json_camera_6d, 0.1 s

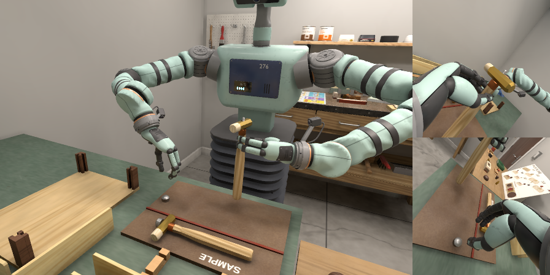R -101 86 630, 0 94 35, 73 24 -64, 32, tips 13 17 104, 20 61 105, 6 61 105. L 90 7 584, -76 -23 60, 64 -12 76, 10, tips 14 -29 105, 19 -52 105, 5 -50 105. Base. Camera 1260, 3 -94 -35
{"right": {"position": [-0.101, 0.086, 0.630], "rotation": [0.684, -0.259, 0.682, 0.730, 0.237, -0.641], "gripper": 0.032, "thumb": [0.013, 0.017, 0.104], "index": [0.020, 0.061, 0.105], "middle": [0.006, 0.061, 0.105]}, "left": {"position": [0.090, 0.007, 0.584], "rotation": [0.101, -0.966, -0.240, 0.637, -0.123, 0.761], "gripper": 0.010, "thumb": [0.014, -0.029, 0.105], "index": [0.019, -0.052, 0.105], "middle": [0.005, -0.050, 0.105]}, "base": [0.000, 0.000, 0.000]}

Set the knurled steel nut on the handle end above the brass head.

{"right": {"position": [-0.106, 0.112, 0.640], "rotation": [0.651, -0.254, 0.716, 0.759, 0.247, -0.602], "gripper": 0.032, "thumb": [0.013, 0.016, 0.104], "index": [0.019, 0.062, 0.105], "middle": [0.006, 0.062, 0.105]}, "left": {"position": [0.090, 0.006, 0.584], "rotation": [0.103, -0.965, -0.241, 0.639, -0.121, 0.760], "gripper": 0.000, "thumb": [0.016, -0.053, 0.094], "index": [0.018, -0.041, 0.101], "middle": [0.004, -0.038, 0.099]}, "base": [0.000, 0.000, 0.000]}
